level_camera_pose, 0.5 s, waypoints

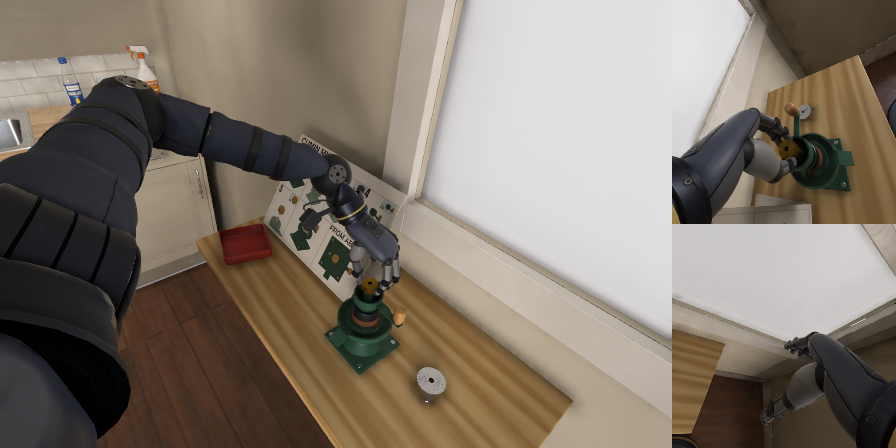R 330 113 125, 0 100 0, 94 0 34, 96, tips 15 -12 123, 21 106 124, 4 106 125, -13 107 122, -28 104 102. L 89 483 480, -1 100 0, -89 0 46, 22, tips 16 -28 124, 24 -65 126, 6 -64 125, -10 -43 56, -22 -42 51. Camera 661, 3 59 81, 100 -5 0
R582528281500600500594500534096t500500500i500500500m500500500r500500500l500500500 L522621370499600500411500546022t500500500i500500500m500500500r500500500l500500500

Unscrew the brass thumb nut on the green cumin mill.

L522621369499600500402499478007t504478493i497514496m500509496
